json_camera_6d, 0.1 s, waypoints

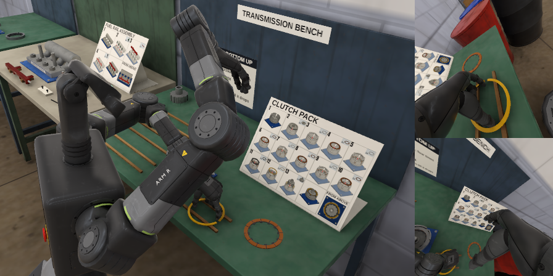R 41 -133 1011, -2 84 54, 90 -22 37, 96, tips 15 -12 123, 21 106 124, 4 106 125, -13 107 122, -28 104 102. L 0 239 1184, -2 84 55, -87 -28 40, 54, tips 9 4 125, 22 -89 126, 5 -41 64, -10 -38 59, -21 -38 55. Base. Camera 1713, 2 -84 -55
{"right": {"position": [0.041, -0.133, 1.011], "rotation": [-0.433, -0.498, 0.751, 0.901, -0.219, 0.375], "gripper": 0.096, "thumb": [0.015, -0.012, 0.123], "index": [0.021, 0.106, 0.124], "middle": [0.004, 0.106, 0.125], "ring": [-0.013, 0.107, 0.122], "little": [-0.028, 0.104, 0.102]}, "left": {"position": [0.000, 0.239, 1.184], "rotation": [-0.492, 0.471, -0.733, -0.871, -0.282, 0.403], "gripper": 0.054, "thumb": [0.009, 0.004, 0.125], "index": [0.022, -0.089, 0.126], "middle": [0.005, -0.041, 0.064], "ring": [-0.010, -0.038, 0.059], "little": [-0.021, -0.038, 0.055]}, "base": [0.000, 0.000, 0.000]}

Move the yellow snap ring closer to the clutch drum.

{"right": {"position": [0.041, -0.133, 1.011], "rotation": [-0.434, -0.499, 0.750, 0.901, -0.222, 0.373], "gripper": 0.096, "thumb": [0.015, -0.012, 0.123], "index": [0.021, 0.106, 0.124], "middle": [0.004, 0.106, 0.125], "ring": [-0.013, 0.107, 0.122], "little": [-0.028, 0.104, 0.102]}, "left": {"position": [0.000, 0.237, 1.183], "rotation": [-0.502, 0.469, -0.727, -0.865, -0.287, 0.412], "gripper": 0.092, "thumb": [-0.002, 0.032, 0.109], "index": [0.019, -0.111, 0.121], "middle": [0.005, -0.041, 0.065], "ring": [-0.010, -0.038, 0.058], "little": [-0.021, -0.038, 0.055]}, "base": [0.000, 0.000, 0.000]}
